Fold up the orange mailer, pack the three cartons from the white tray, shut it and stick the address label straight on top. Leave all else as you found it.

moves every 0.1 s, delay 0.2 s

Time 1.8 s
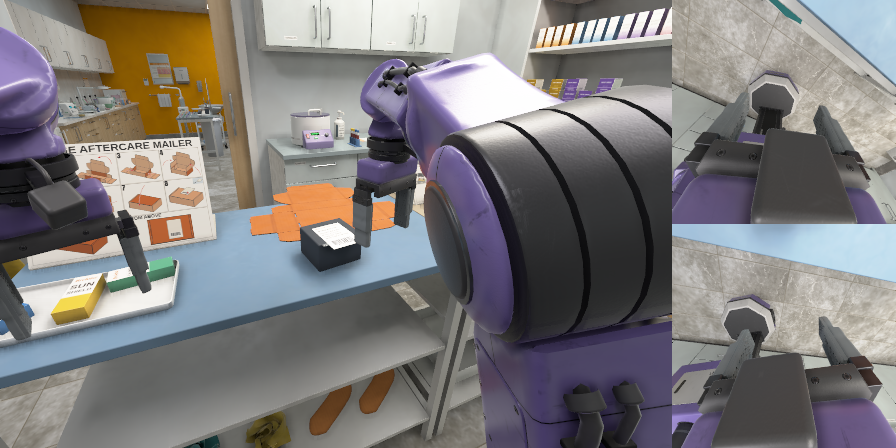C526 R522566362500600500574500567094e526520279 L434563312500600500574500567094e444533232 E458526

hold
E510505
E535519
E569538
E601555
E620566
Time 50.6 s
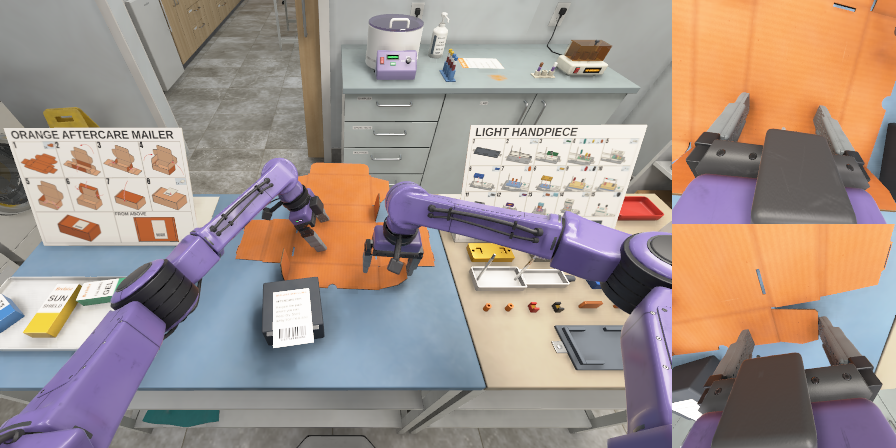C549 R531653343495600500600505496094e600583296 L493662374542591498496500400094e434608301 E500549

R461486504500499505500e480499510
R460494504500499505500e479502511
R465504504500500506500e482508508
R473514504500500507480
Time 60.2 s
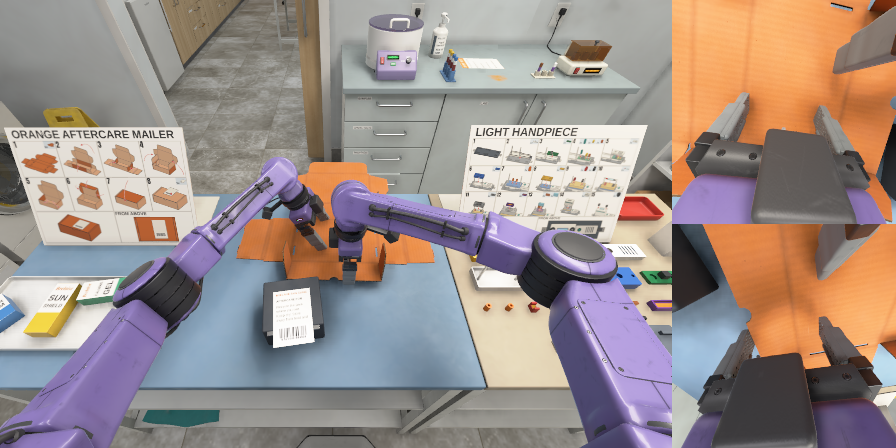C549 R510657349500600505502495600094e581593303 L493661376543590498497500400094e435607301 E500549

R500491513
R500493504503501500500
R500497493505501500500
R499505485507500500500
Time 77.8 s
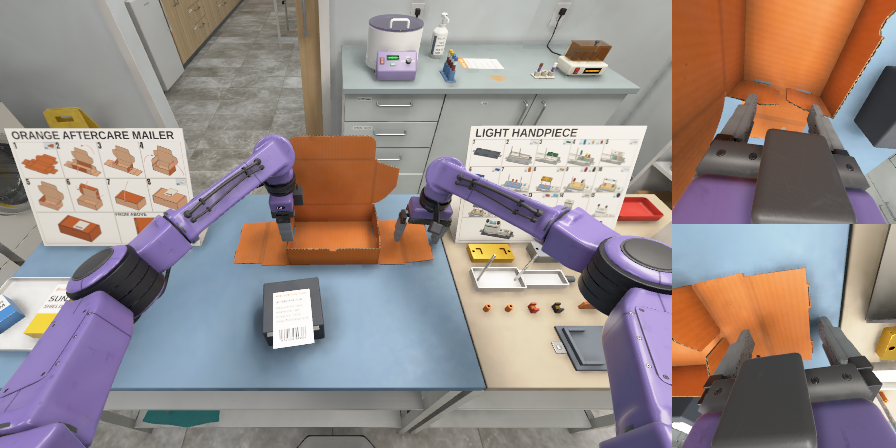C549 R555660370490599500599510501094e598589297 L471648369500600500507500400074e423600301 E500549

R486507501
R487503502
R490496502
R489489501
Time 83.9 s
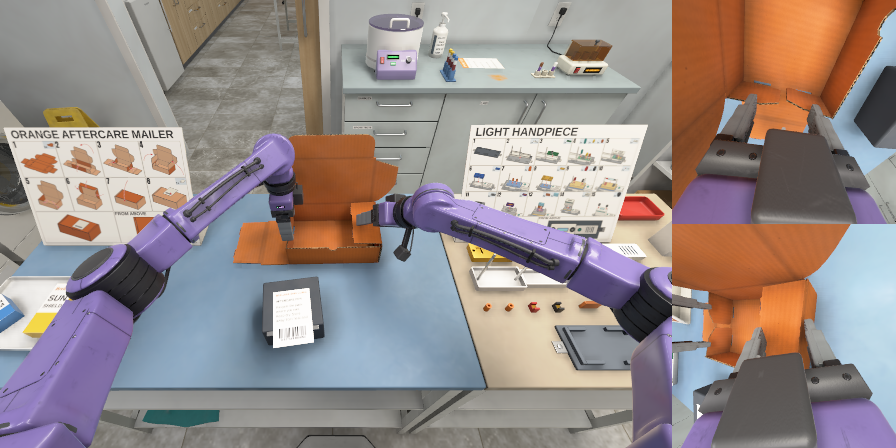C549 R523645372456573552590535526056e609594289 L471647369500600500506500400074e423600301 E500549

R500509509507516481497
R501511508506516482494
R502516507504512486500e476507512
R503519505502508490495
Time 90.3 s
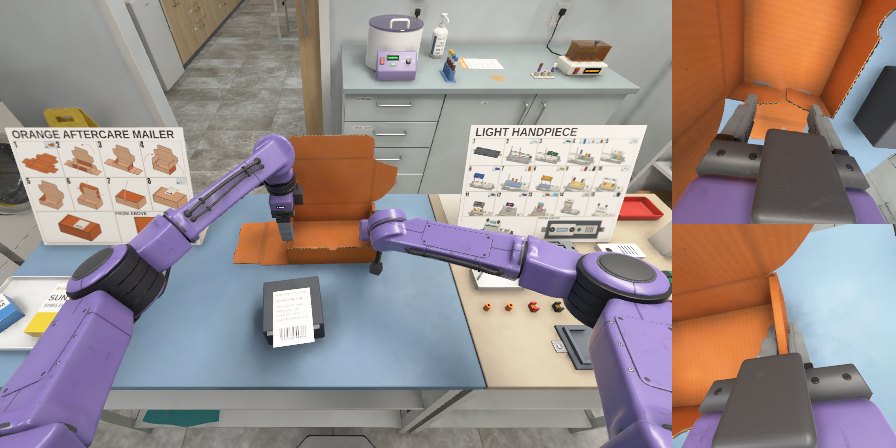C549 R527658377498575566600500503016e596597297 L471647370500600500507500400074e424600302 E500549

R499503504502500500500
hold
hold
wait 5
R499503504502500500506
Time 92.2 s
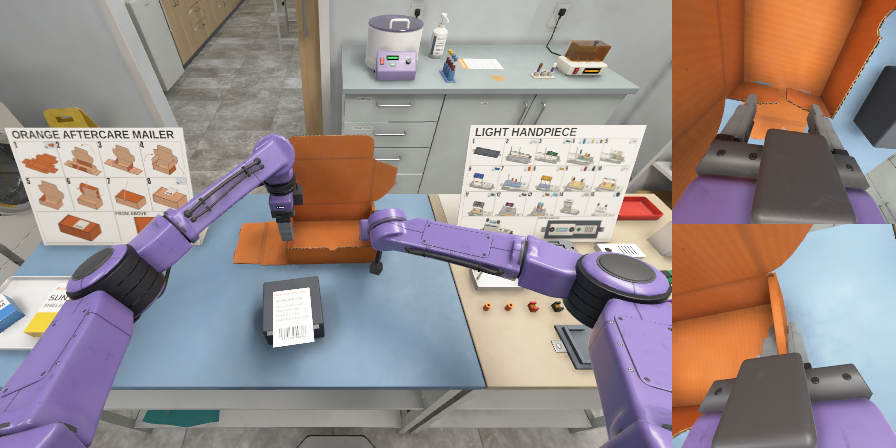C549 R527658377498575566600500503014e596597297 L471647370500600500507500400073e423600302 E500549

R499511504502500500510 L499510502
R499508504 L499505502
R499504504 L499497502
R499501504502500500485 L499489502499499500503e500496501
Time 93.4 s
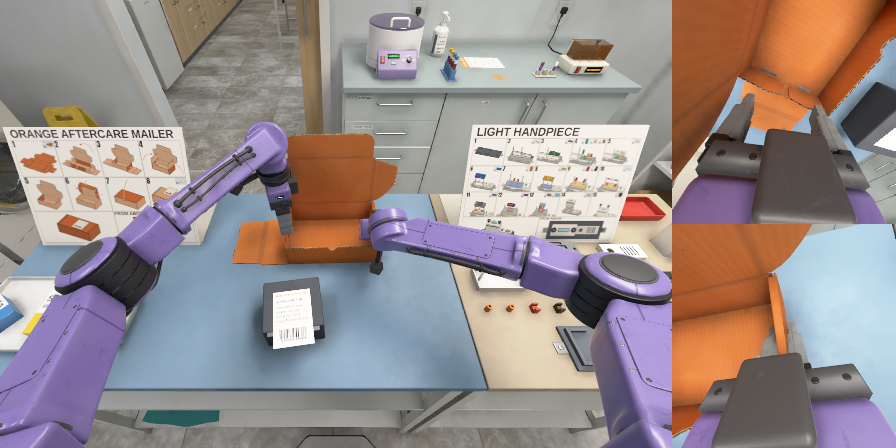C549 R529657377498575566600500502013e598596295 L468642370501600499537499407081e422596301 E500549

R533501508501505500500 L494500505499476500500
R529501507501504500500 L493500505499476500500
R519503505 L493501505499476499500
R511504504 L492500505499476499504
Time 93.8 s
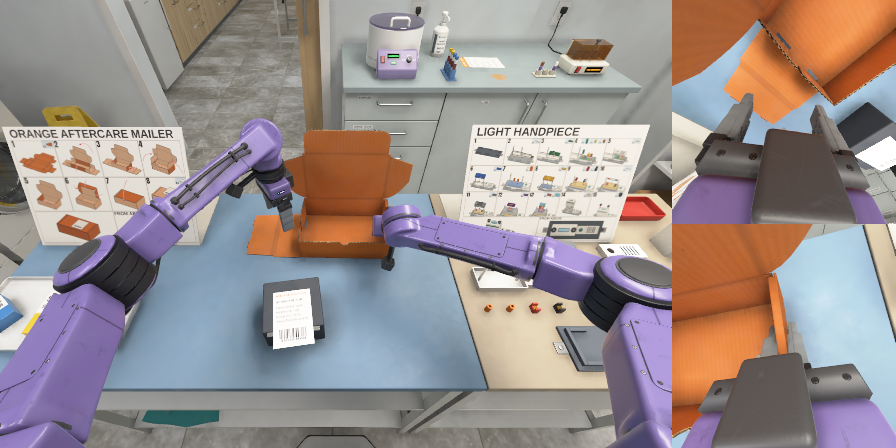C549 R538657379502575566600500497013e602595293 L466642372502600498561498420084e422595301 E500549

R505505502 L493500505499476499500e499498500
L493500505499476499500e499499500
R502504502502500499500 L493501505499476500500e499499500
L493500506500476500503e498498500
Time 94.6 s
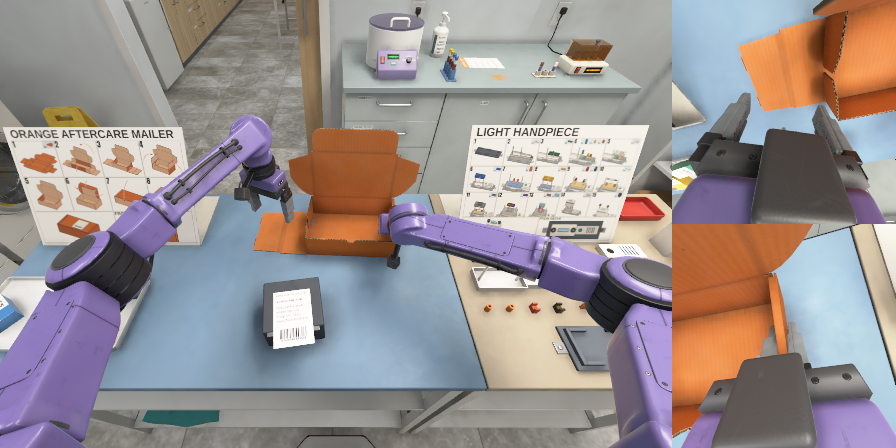C549 R541658380503575566600500496013e602595293 L461642375504600499592496460091e421593302 E500549

L494503506499477499500
L494504506499479499500
L496504504500485500500
L497503503500492500500
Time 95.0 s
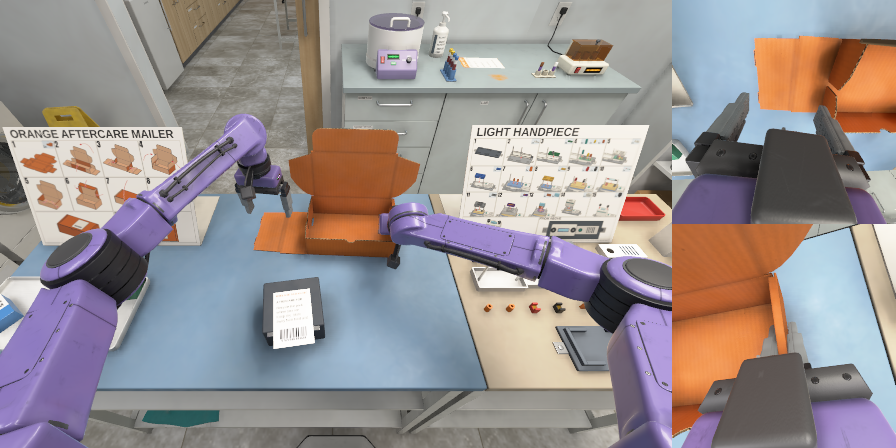C549 R541658380503575566600500496013e602595293 L459642377505600499599495486094e421592302 E500549

hold
L500501501
hold
hold
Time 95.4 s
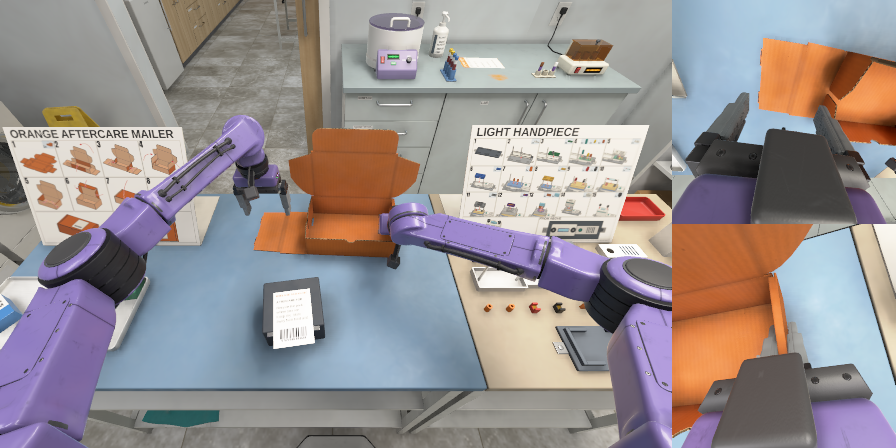C549 R541658380503575566600500496013e602595293 L458643377506600500600494496094e420592302 E500549

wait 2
L500499500
L500499499
hold
L501500500
hold
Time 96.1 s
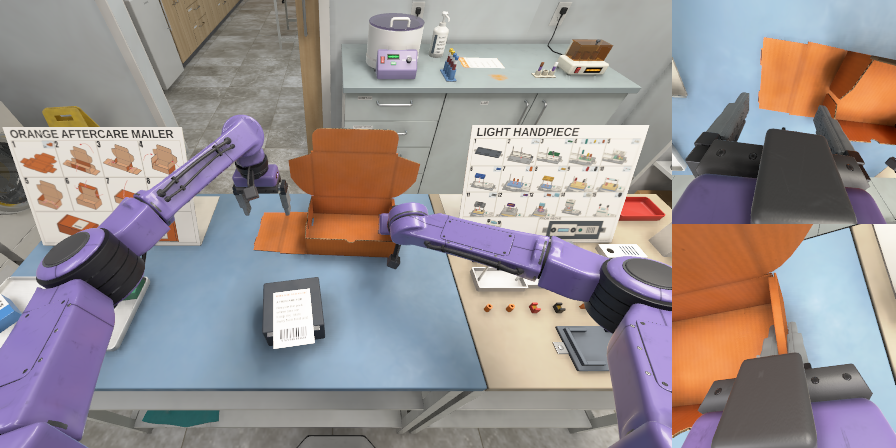C549 R541658380503575566600500496013e602595293 L458642377506600500600494496094e420591301 E500549

hold
L499517503e504510500
L498533504e507518499
L497543505500501500500
L498540505500501500500
R502504501 L498532504
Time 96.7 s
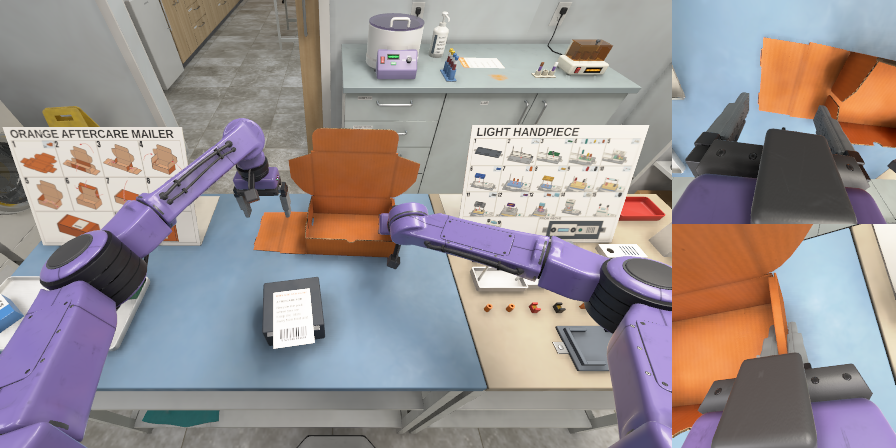C549 R541657380503575566600500496013e602595293 L458646377505600500600494496094e421594301 E500549

L499525503
L500519502
L501516502
L502512501
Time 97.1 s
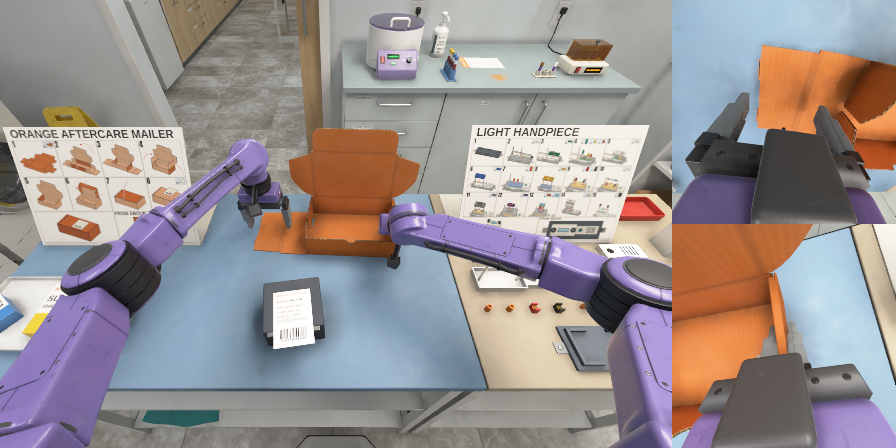C549 R541658380503575566600500496013e603595293 L457657378506600499600494495094e424598301 E500549

L503510501
L504508500
L505506500
L507504500
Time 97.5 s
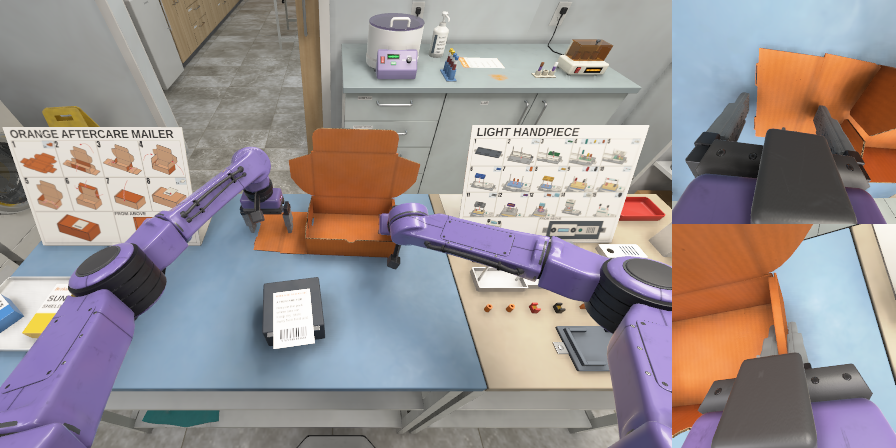C549 R541658380503575566600500496013e603595293 L457662378506600499600494495094e425599301 E500549

L510504500
L513502500
L513501500
L510498500
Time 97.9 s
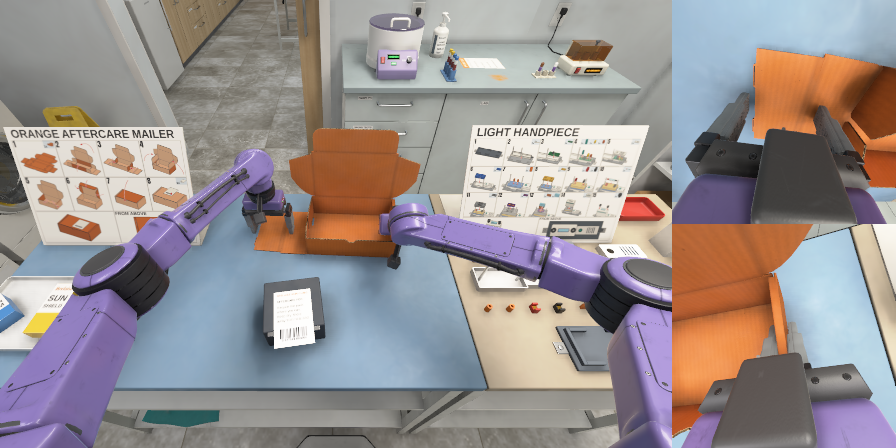C549 R541658380503575566600500496013e603595293 L458663379504600500600496495094e426599301 E500549

L508495501
L507492500
L507490500
L508490500
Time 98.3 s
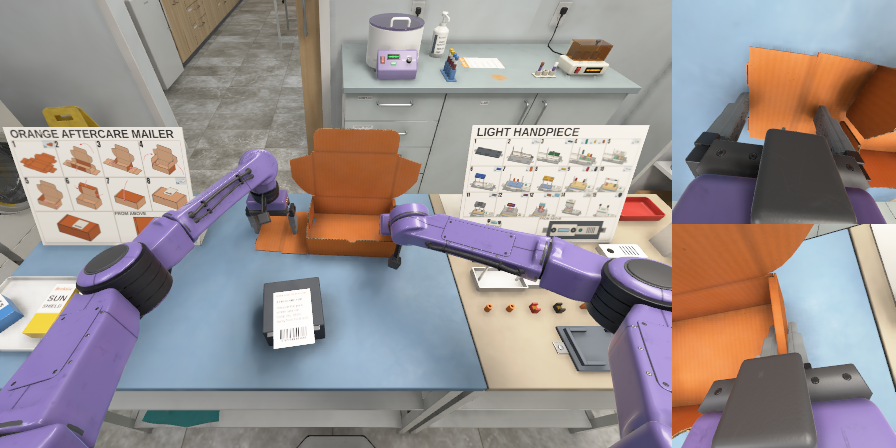C549 R541658380503575566600500495013e603595293 L460662378504600499600496495094e427599302 E500549

L509490500e501500500
L510489500
L511489500
L514486500
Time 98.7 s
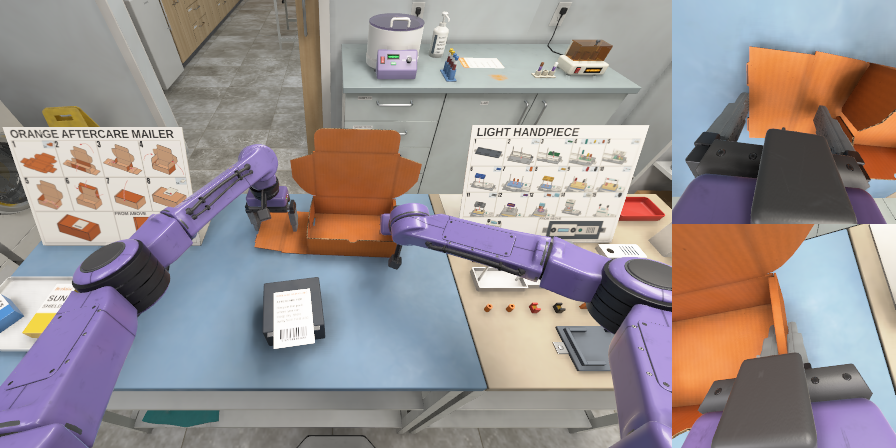C549 R542658380503575566600500495013e603595293 L461659378504600500600496495094e427598302 E500549

L516484500
L519480499
L519480499
L507485500500501497500
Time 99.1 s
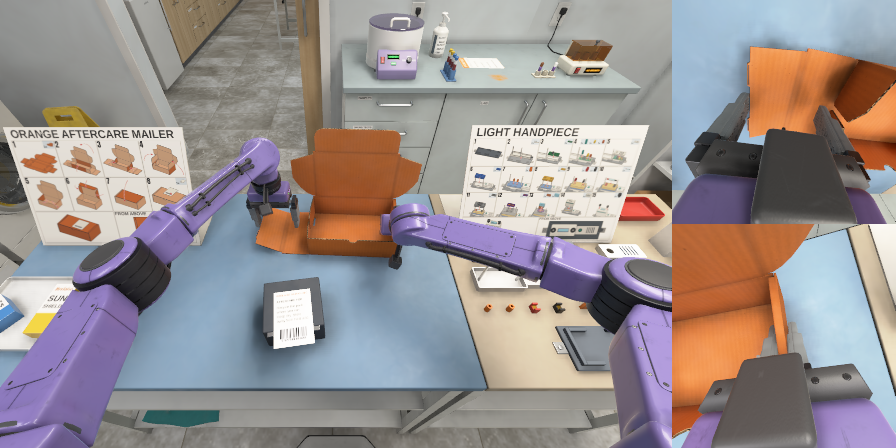C549 R542658380503575566600500495013e603595293 L463655378504600500600496496094e427597302 E500549

L491495501500501496500
L477508502e483507495
L471520503499500496500e485512493
L478529502499500496500e492515495
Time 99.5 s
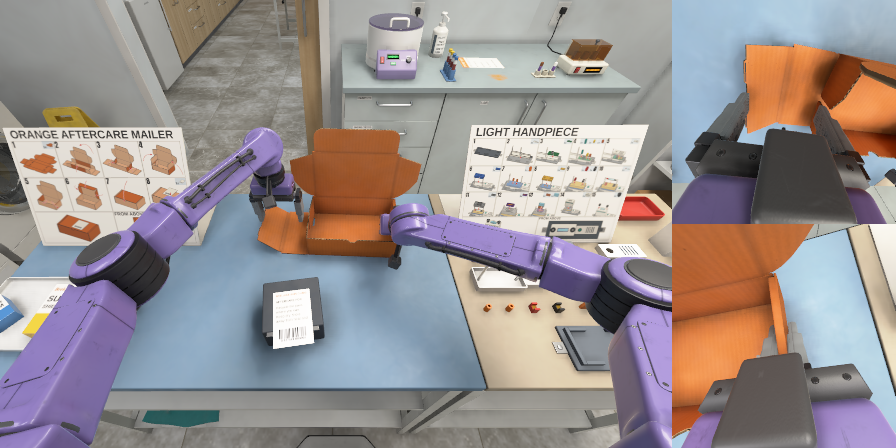C549 R541658380503575566600500496013e602595293 L465649378505600500600495495094e426594303 E500549

L488532502e498514495
L497524501500500498500
hold
hold
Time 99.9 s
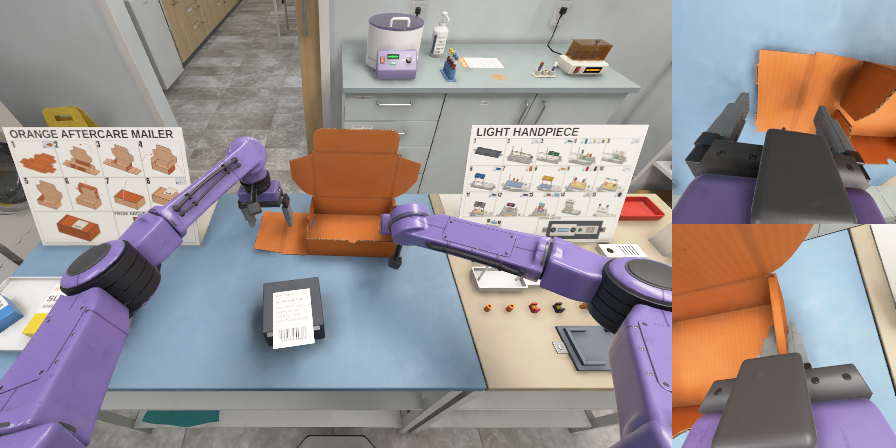C549 R541658380503575566600500496013e603595293 L458657379509600499599491495094e423598301 E500549

hold
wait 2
L504504499
L509506498500499500500
L512506497
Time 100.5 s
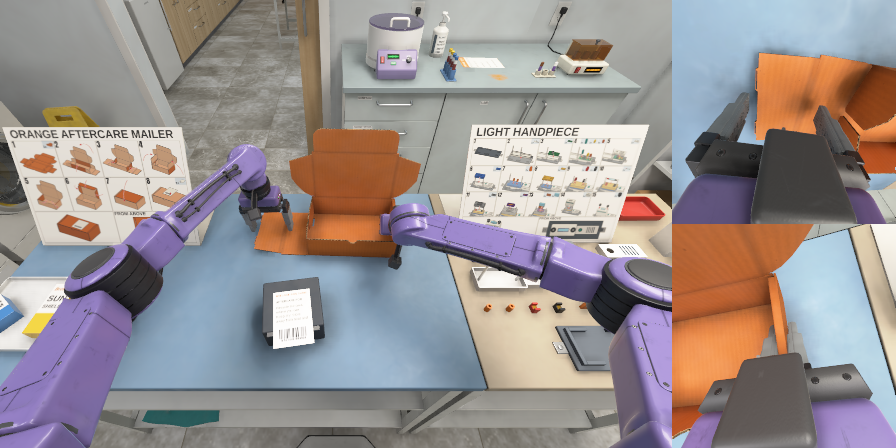C549 R541658380503575566600500496013e603595293 L458660378510599499599490495094e423600301 E500549

L512502499
L510495500
L510488500
L513481500
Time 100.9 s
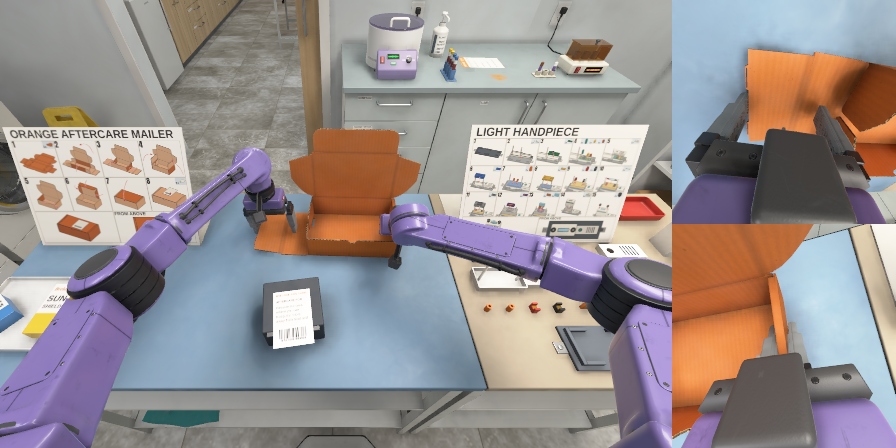C549 R541658380503575566600500496013e603595293 L460661378510600500599490496094e424600301 E500549

L517477500500501500500
L521473499e507490505
L524470499e510490506
L529467499e513488506
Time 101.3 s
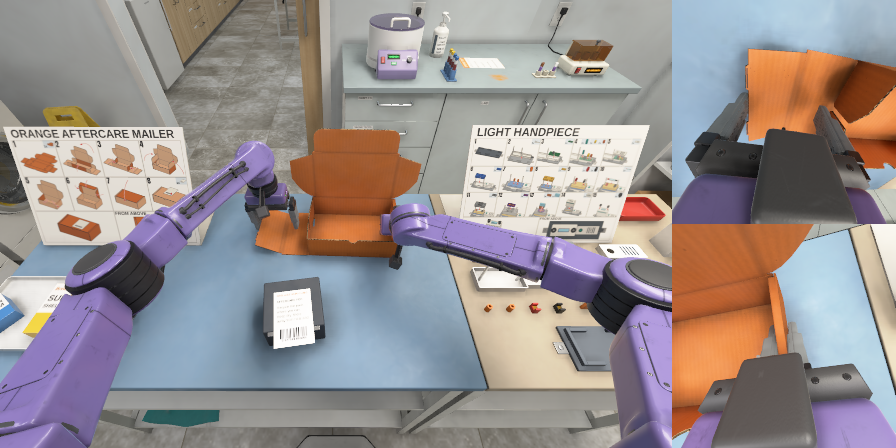C549 R542658380503575566600500496013e603595293 L463656378508600500600492496094e425597301 E500549

L534465499e517486506
L541467499500500496500e520486506
L547470498501500494500e519489504
L549480498503500492500
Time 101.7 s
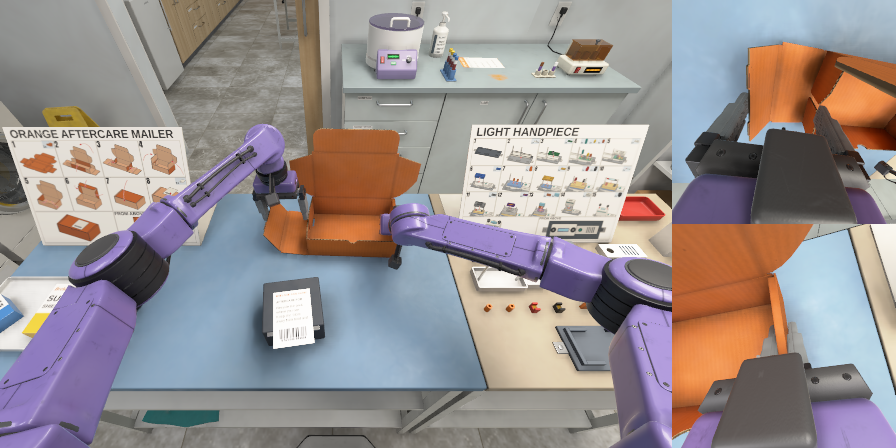C549 R541658380503575566600500496013e603595293 L470646377508600500600492496094e428594303 E500549

L547490498504501493500
L538505499503501494500
L527516500502500497500
L514526500
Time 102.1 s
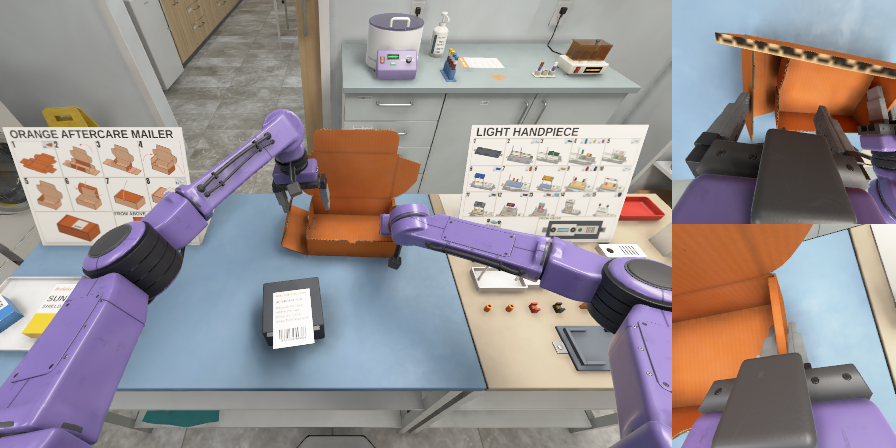C549 R541658380503575566600500496013e603595293 L485638377515599502599486495094e433591304 E500549

L505530500e503516497
L499531501
L496526501
L489508501502500499500
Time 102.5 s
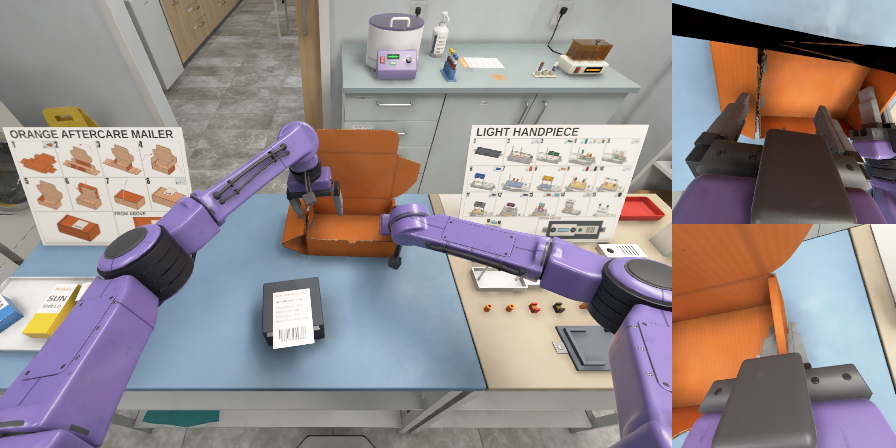C549 R541658380503575566600500496013e603595293 L492644376517599504599484495094e436593304 E500549

L482489501504500499500
L471479502506500498500
L463483502507500497500e455502491
L458503502505500497500e458510488
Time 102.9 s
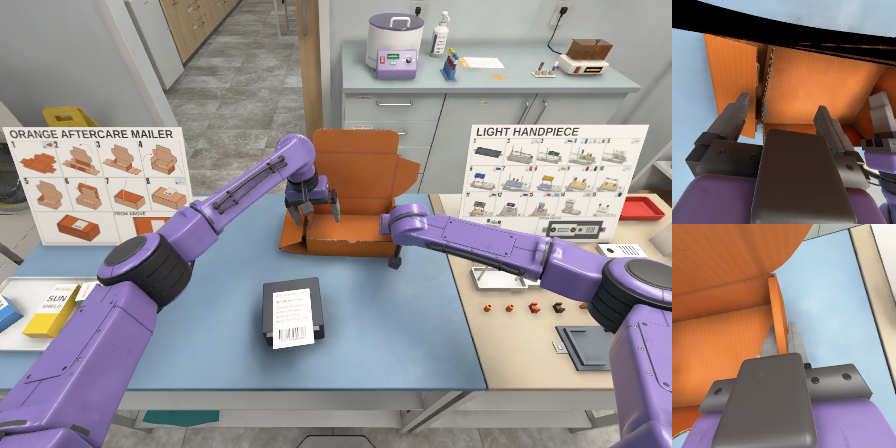C549 R541658380503575566600500496013e602595293 L489648376517598506598483495094e433596303 E500549

L461523502503501497500e468517487
L473537502e482519489
L488541502e495518493
L500534501e503514496
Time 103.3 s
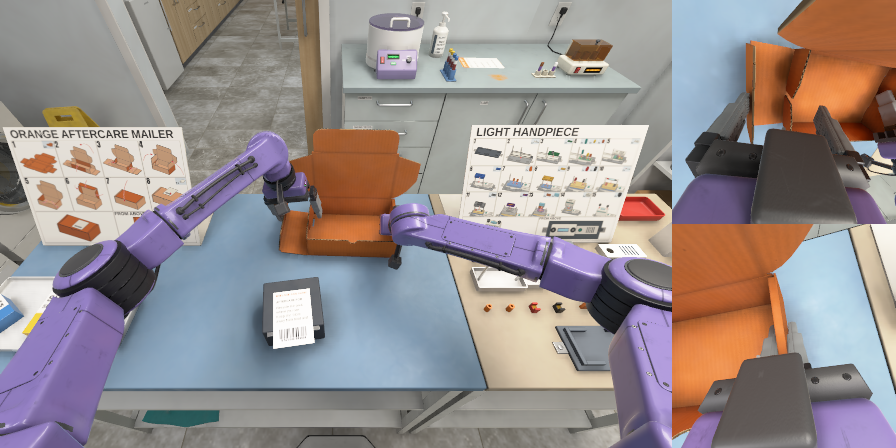C549 R541658380503575566600500496013e603595293 L477646377520597512598481493094e420598300 E500549

L506524501
L506514500
hold
hold
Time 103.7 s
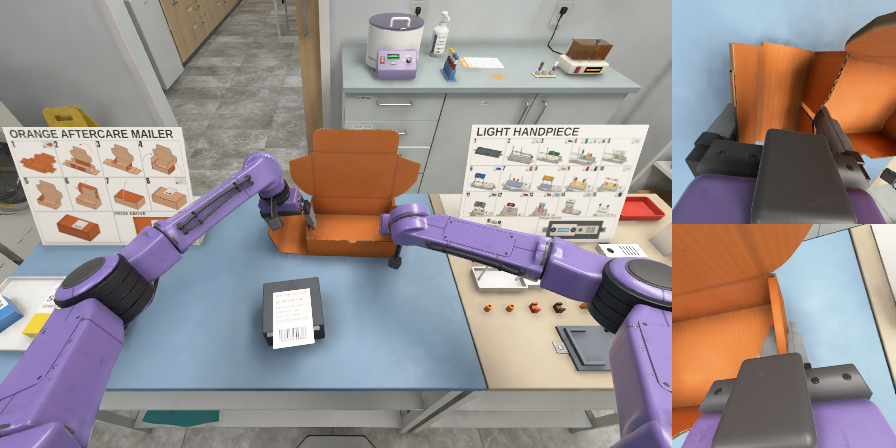C549 R541658380503575566600500496013e603595293 L475658377521597512598480492094e419603298 E500549

hold
hold
L505501500
L510500499500499500500
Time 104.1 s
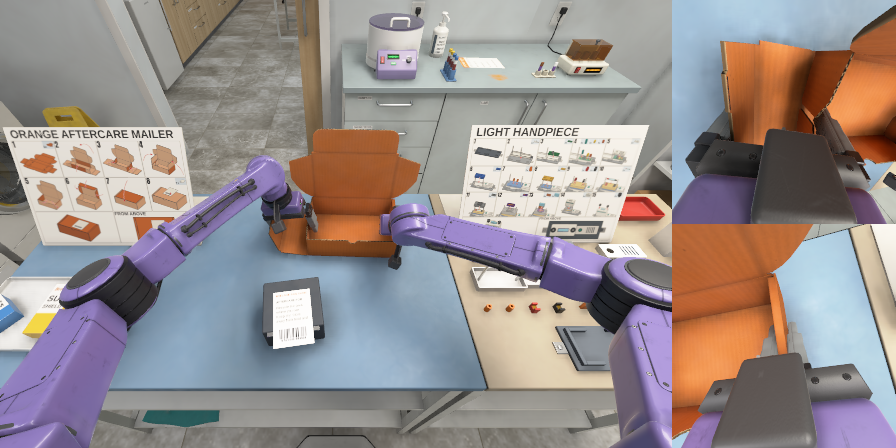C549 R541658380503575566600500496013e603595293 L475659377521597512598480493094e420603298 E500549

L512495499
L511490500
L512486499
L513484499
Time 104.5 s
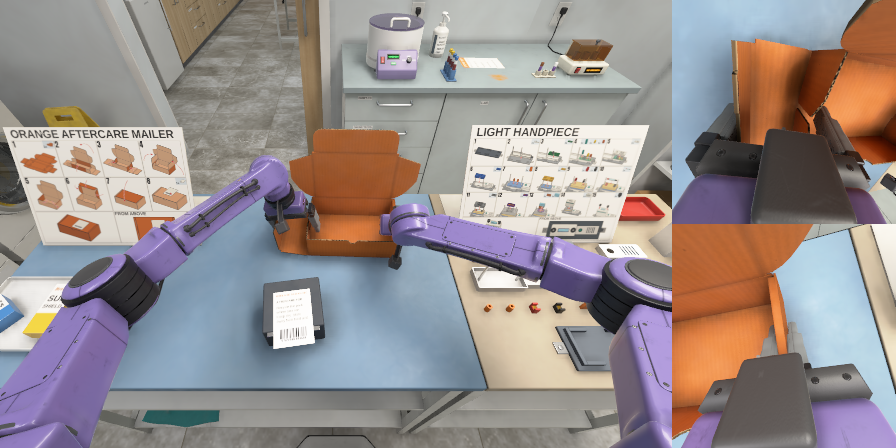C549 R541658380503575566600500496013e603595292 L477658376520597513598481494094e421603299 E500549

L515485499
L516485500500501498500e506497503
L518484500501501494500e501500500
L518483499503502490500e494504497
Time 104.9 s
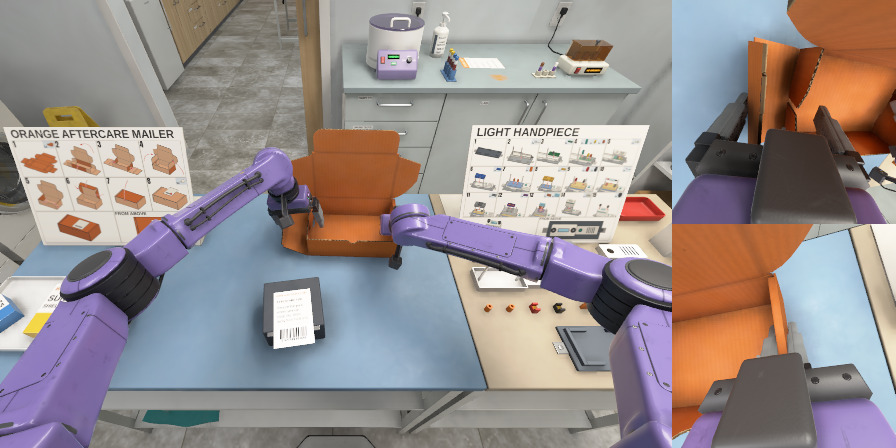C549 R541658380503575566600500496013e603595293 L481653376520597513598481494094e422600300 E500549

L518483499505503486500
L516483499507504483500
L516484500508504481500
L516485501508505480500
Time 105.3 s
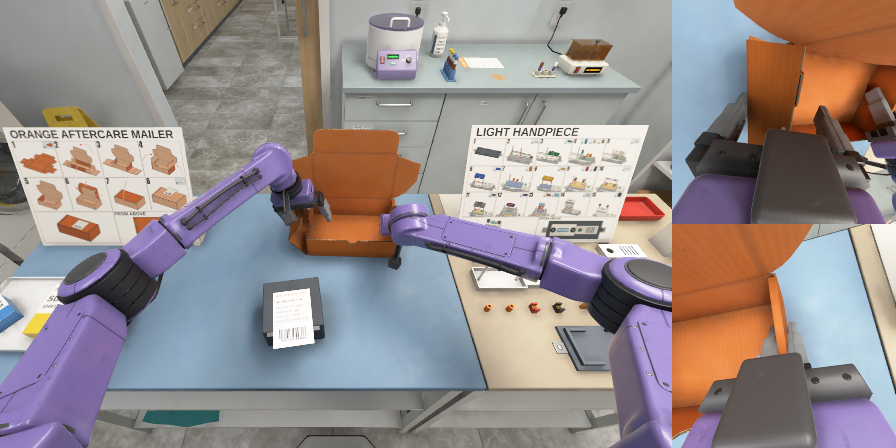C549 R541658380503575566600500496013e603595293 L485648376530594516595471491094e421601300 E500549

L517486502509505480500e486518488
L516490503511506481500
L508497504514504486500
L499503505518502492481
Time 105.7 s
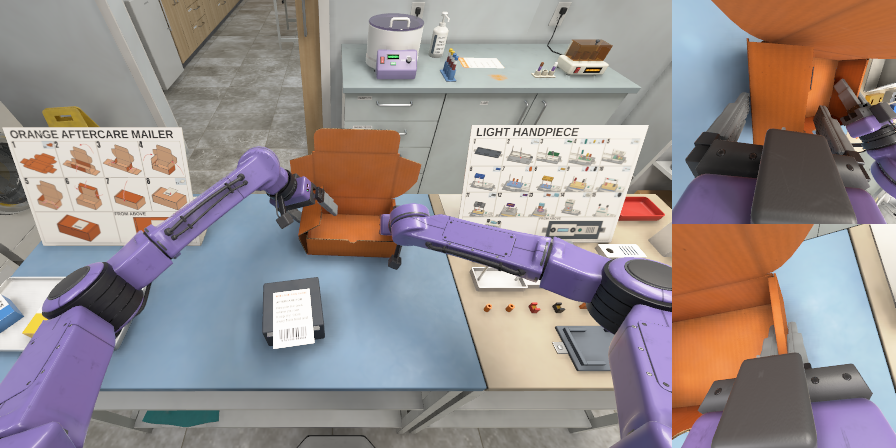C549 R541658380503575566600500496013e603595293 L491642376552582524585451481094e414606295 E500549

L494507507519500499500
L493509508519498504467e486512486
L496509508516495509500e494508492
L500510507513493513490
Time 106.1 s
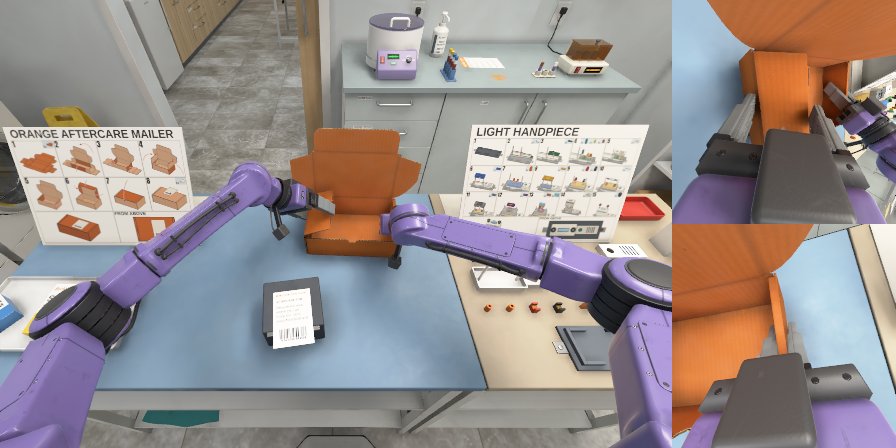C549 R542657380504575566600500495013e603595293 L490643378557574537582451472076e410610291 E500549

L502508507510491516490
L502507508508489518492
L501506508508487519500
L502506508507485519497e523499511
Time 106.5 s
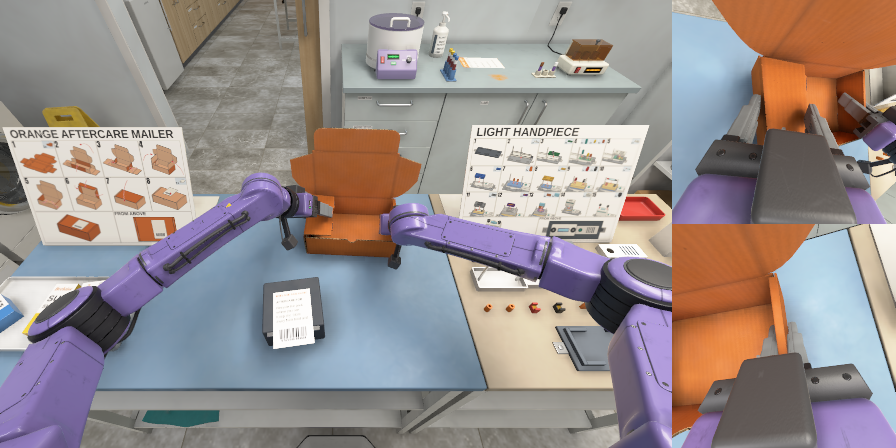C549 R541658380503575566600500495013e603595293 L490646380539575554592470475054e410611291 E500549

L501509508507485519500e526502510
L500512507507485517497
L499516506505488513500
L498520504503492508494
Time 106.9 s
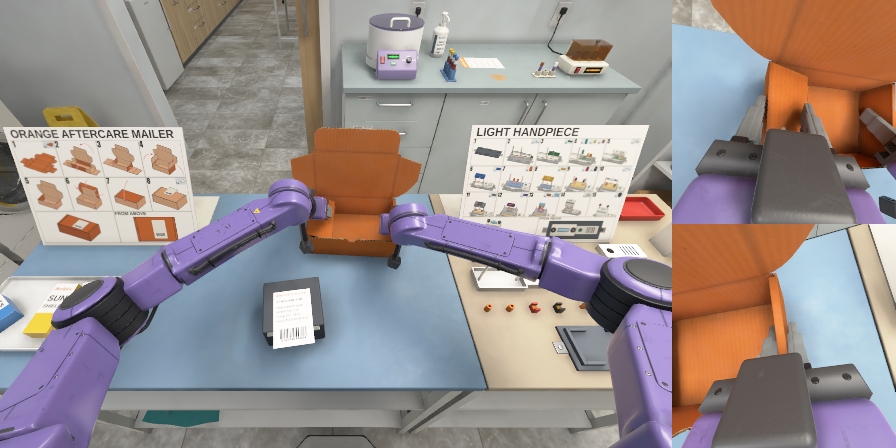C549 R541658380504575566600500495013e602595293 L489647382516576563599490487049e415611294 E500549

L497520502501496504500
L498522501500498502493
L496517501
L496512500500500500490
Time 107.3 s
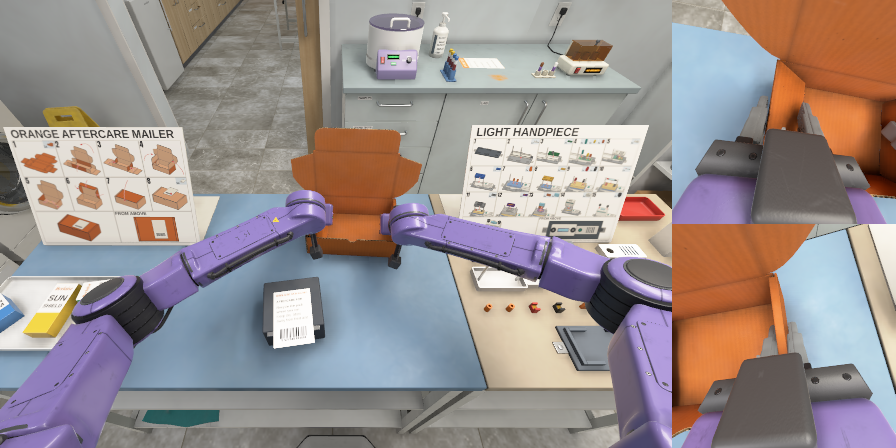C549 R542658380504575566600499495014e603595293 L488652383503574567600500496040e421612295 E500549

L494507501499500500490
L494506500499500500494
hold
hold
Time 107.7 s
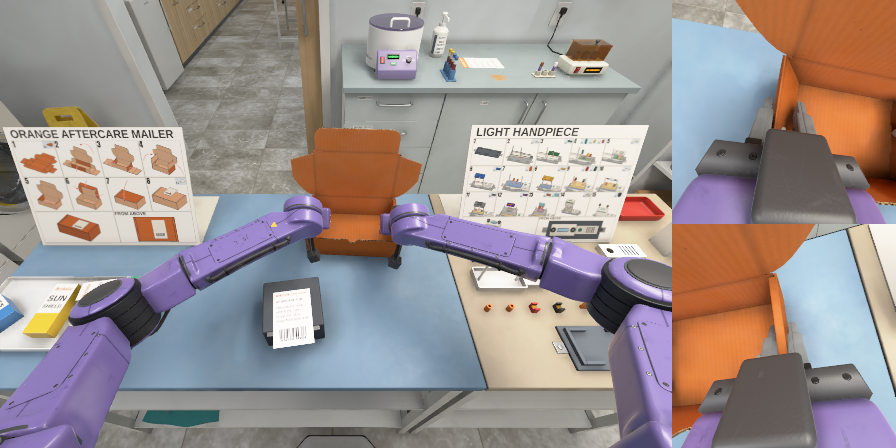C549 R541658380503575566600500495013e603595293 L487654383503574567600500496030e419612295 E500549

hold
hold
L497504502
hold
